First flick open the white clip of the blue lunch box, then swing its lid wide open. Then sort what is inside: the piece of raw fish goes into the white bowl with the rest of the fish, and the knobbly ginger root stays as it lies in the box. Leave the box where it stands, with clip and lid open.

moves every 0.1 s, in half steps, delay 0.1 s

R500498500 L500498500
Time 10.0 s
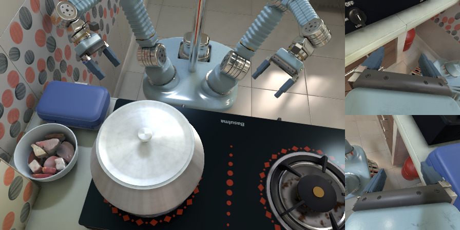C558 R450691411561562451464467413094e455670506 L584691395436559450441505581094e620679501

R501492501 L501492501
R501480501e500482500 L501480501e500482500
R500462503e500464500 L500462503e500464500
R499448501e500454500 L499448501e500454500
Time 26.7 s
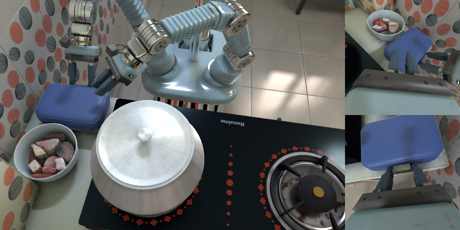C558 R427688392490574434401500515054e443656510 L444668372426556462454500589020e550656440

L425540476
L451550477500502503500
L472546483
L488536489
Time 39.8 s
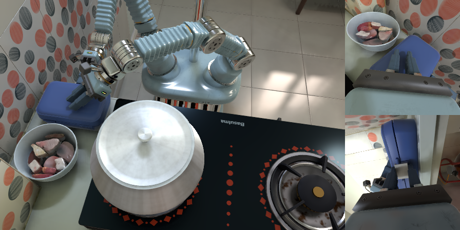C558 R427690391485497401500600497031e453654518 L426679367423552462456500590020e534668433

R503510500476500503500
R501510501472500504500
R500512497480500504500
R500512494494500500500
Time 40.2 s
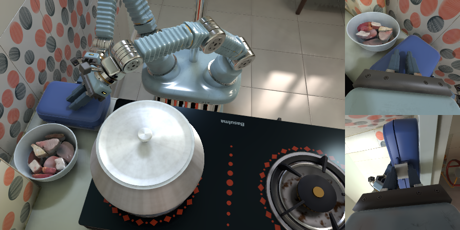C558 R427690392485482403497598482031e451653511 L426679367423552462456500590020e534668433

R500512494
hold
hold
R501512499515500498510
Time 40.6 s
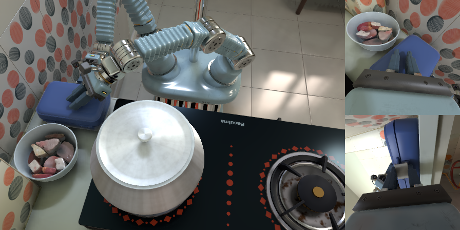C558 R428690392485477404496597477031e450652508 L426679367423552462456500590020e534668433

R502512504528500496507
R502514513537500495500
R505508521538500494500
R506516524538500494500
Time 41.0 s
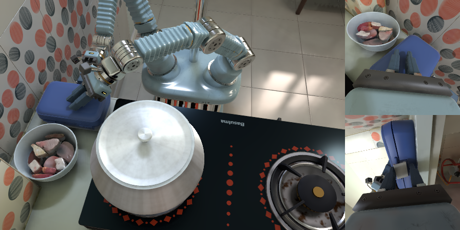C558 R428691393485495401499600495039e452654517 L426679367423552462456500590020e534668433

R506522524538500494500
R503520521537500495500
R501516517531500495500
R502510510518500498500
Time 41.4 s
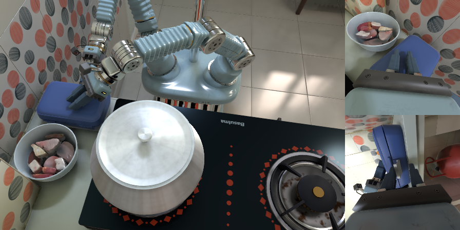C558 R428695398485521403503598520038e456658528 L426679367423552462456500590020e534668433

hold
hold
hold
R503496511506510500517 L504504501
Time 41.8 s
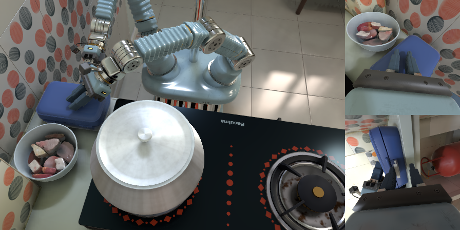C558 R428696399485526404504597525038e455659530 L426679367423552462456500590020e534668433

R505492521511520499500 L510480506
R507492525520524502500 L522446514
R507490519526522504500 L537418525
R505492515533516505500e540484485 L559428539
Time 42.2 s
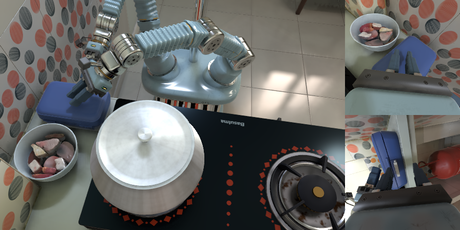C558 R429695402473535410507594534055e468656529 L428673369424554463456500590020e533669434

R503494511534510506500e501492490 L582452552
R500494508531500514500e477498493 L597470562e612412567
R502494504525492523500 L603482562e606430573
R501496501521484527500 L605486559e605446569
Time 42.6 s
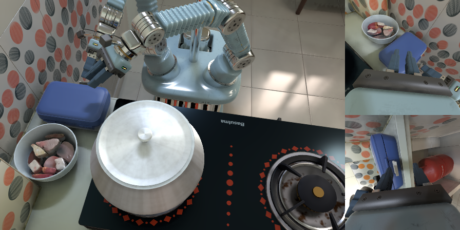C558 R429694404466551421503584554055e472654527 L444664379424554463456500590020e549655443

R501496499517480529500 L608488556
R500496500514478526500 L609492549
R500496500513478528500 L609496540
R501498499512476529500 L615500533
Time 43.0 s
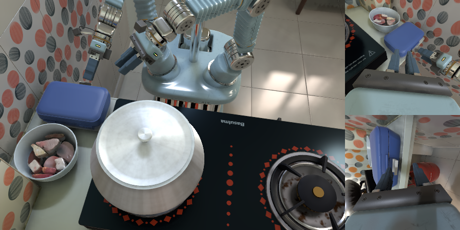C558 R429694404467554423479575562055e467654526 L466662389424554463456500590020e572646455

R501498499510476528500 L618502524
R503498500509474526500 L617504521
R500496500509474526500 L617504519
R500496500510474528500 L619504520
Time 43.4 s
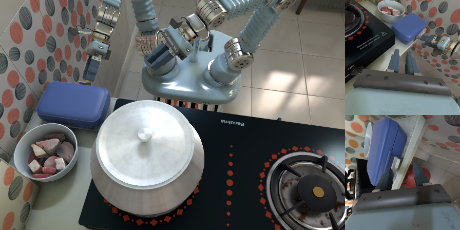C558 R429694403470554421454564561055e462656528 L489663394424554463456500590020e595646461

R501496499510476528500 L617504519
R501496499509476526500 L616504517
R501498499509476526500 L613504517
R500498500509474526500 L589502515
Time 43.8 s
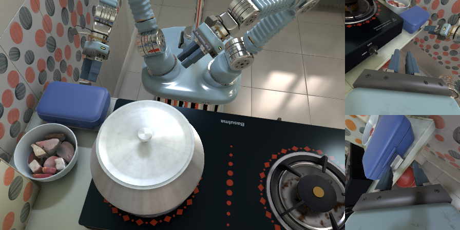C558 R429694403474554420432549555055e456658529 L513664398424554463456500590020e617652465

R500498500509476526500 L564500509e538520526
R499498499505486515500 L533500505
hold
hold
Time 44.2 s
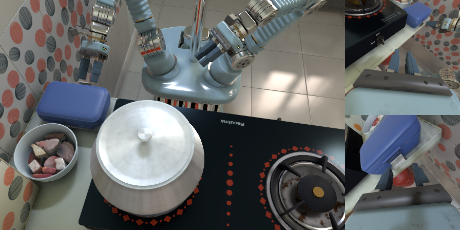C558 R429694402477554419419536547055e451660529 L524665400424554463456500590020e627657470

R500496503500500500500 L500496500
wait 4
L501496501
R500498503
hold
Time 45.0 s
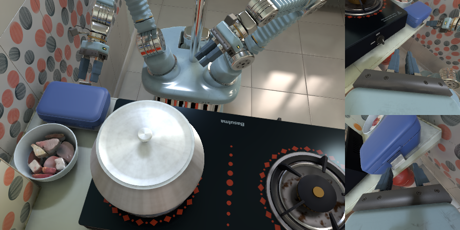C558 R429694403477554419419536547055e451660529 L524665400425554463456500590020e627657470

hold
hold
R500498500503490511500
R500498497507480522500
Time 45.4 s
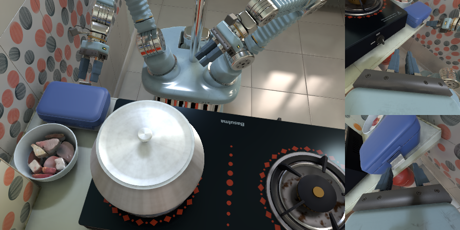C558 R429694403477554419419535547055e451661530 L525665400425554463456500590020e627657470

R500496497509474526500
R500496497509474526500
R500498497510474528500
R500498494510476528500
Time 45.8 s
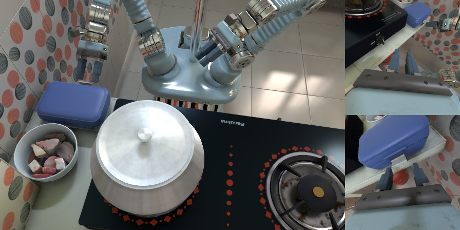C558 R429694402481555419407516533055e446663529 L525665400425554463456500590020e627657470

R499498489510478525500
R496498483508480521500
R496496475506488511500
R497496470
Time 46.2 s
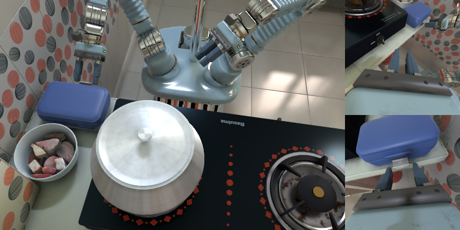C558 R428694399484558420402499519055e441664526 L525665400425554463456500590020e627657470

R499496480 L501496501
R501498493500500500500
R500496500
hold
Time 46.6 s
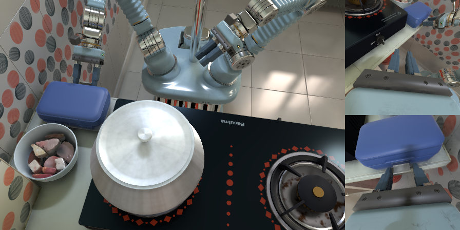C558 R428694395484559421402498518055e440662522 L525665400425554463456500590020e627657470

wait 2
R500498494499498499500
R499496489497496497500
R499492486497496497500
R502484489496496499500
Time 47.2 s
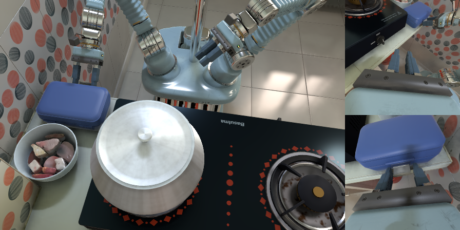C558 R427694394486558420401499517055e439662521 L525665400425554463456500590020e627657470

R501474493
R501462496
R499452489497500500500
R499444480494500500500
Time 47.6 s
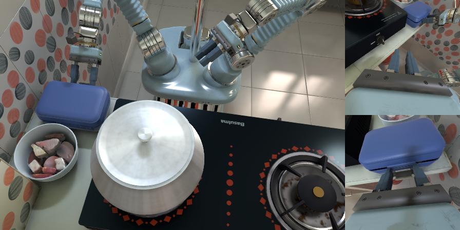C558 R427690392488557419401500515055e438662519 L525665400425554463456500590020e627657470

R497444476493500502500
R497452476493500502500
R499470486
hold
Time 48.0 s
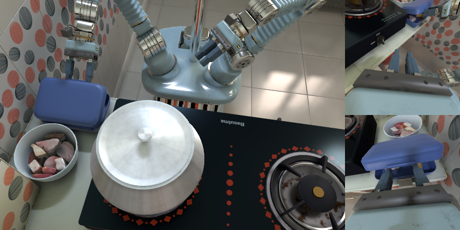C558 R427680388488554417401500515055e438660515 L525665400425554463456500590020e627657470

hold
hold
R498480490496506502500
R497460476493512502500
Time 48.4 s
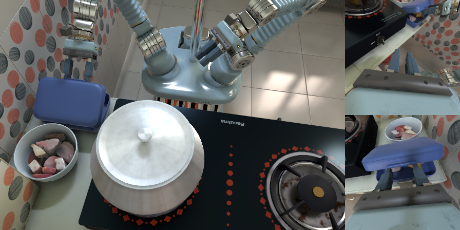C558 R427678387487553416401500515055e438660515 L524665400425554463456500590020e627657470

R496442459487518502500
R494434444483520504500
R492438431482518505500
R491446425482516505500
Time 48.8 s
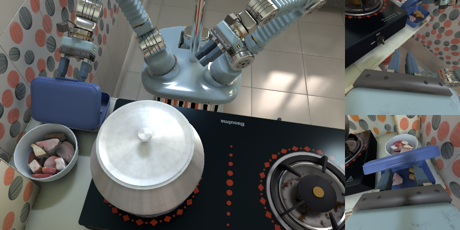C558 R425667377476545414404500527055e443655508 L525665400425554463456500590020e627657470

R490460424483514507500
R489472428488510505500
R491484438492504503500
R492492452493502502500
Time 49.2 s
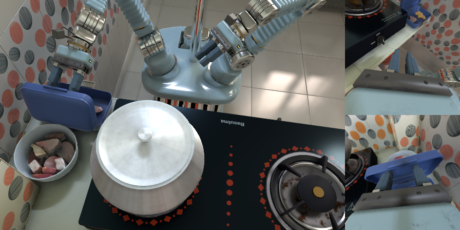C558 R423660362467536413406500535055e448650494 L525665400425554463456500590020e627657470

R496496475
hold
hold
hold
hold
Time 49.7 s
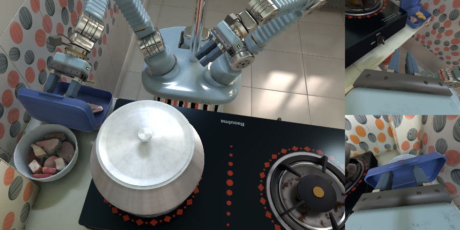C558 R422660357467534412407500536055e449649487 L525665400425554463456500590020e627657470

hold
R501494501
hold
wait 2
R500496497500500500539
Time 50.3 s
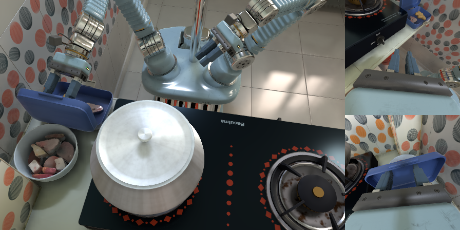C558 R423660357467534412407500536055e449649487 L525665400425554463456500590020e627657470

hold
R503500511
R510506531
R515512543507506495500
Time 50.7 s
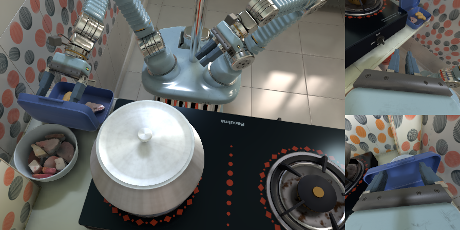C558 R423660357467534412407500536093e449649487 L525665400425554463456500590020e627657470

R514518545515514489500
R511522536519520485500
R507524528523522483500
R506524524523522483500
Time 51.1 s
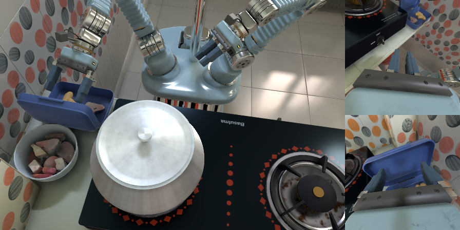C558 R425664365462543418410503543094e449650492 L525665400425554463456500590020e627657470

R507524522523522483500
R506522524523522483500
R506522524524522482500
R506520524524522482500
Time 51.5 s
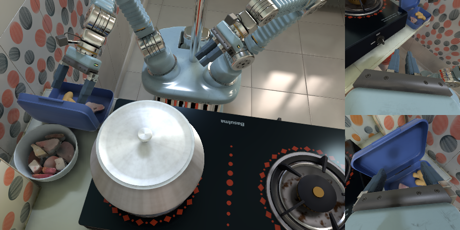C558 R426670369457560433418505557094e450649487 L525665400425554463456500590020e627657470

R507520522525522484500
R508520524525522484500
R508520524522522485500
R507518522520522486500
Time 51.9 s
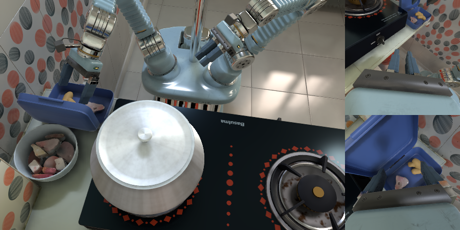C558 R428674374456576452429503570094e453649480 L525665400425554463456500590020e627657470

R507516519518518486500
R505508512511510491500
hold
hold
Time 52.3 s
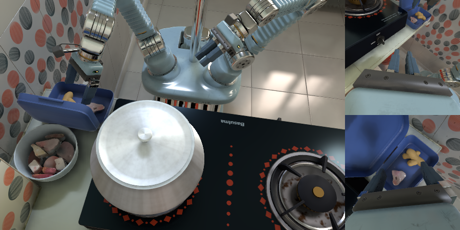C558 R429678377458585466438501578094e454649474 L525665400425554463456500590020e627657470

hold
hold
hold
R499498501
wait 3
R513514498507502493475
R524532494513502485500
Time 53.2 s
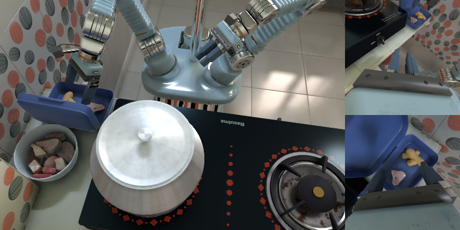C558 R429678377458585467438500578094e454649474 L525665400425554463456500590020e627657470

R532550491517500478500
R531556493517500478500
R521556495512500484500
R507550495
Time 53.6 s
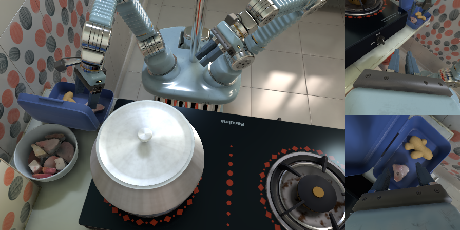C558 R434688376470592477438500579069e455650468 L525665400425554463456500590020e627657470

R499542499
R497534497
R497518500
hold
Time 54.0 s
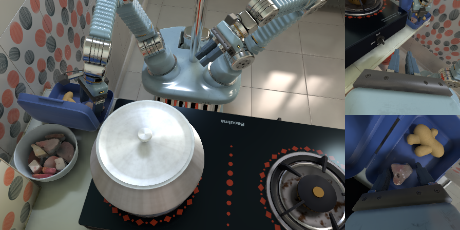C558 R435697375473594479439500579069e455650467 L525665400425554463456500590020e627657470

hold
R501496501501500499500
hold
hold
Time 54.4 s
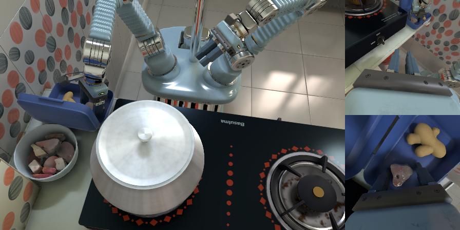C558 R435698375473594479439500579069e455650467 L525665400425554463456500590020e627657470

hold
R500498503499500501473
hold
hold
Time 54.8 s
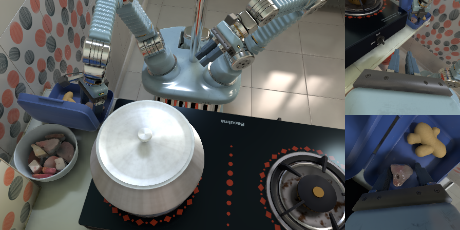C558 R435698375473594479439500579059e455650467 L525665400425554463456500590020e627657470

R500496500500500500495
hold
hold
R500498503
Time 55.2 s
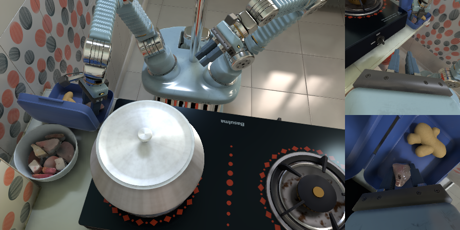C558 R435698375473594479439500579041e455650467 L525665400425554463456500590020e627657470

hold
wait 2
R499484501
R499468501
R501454501
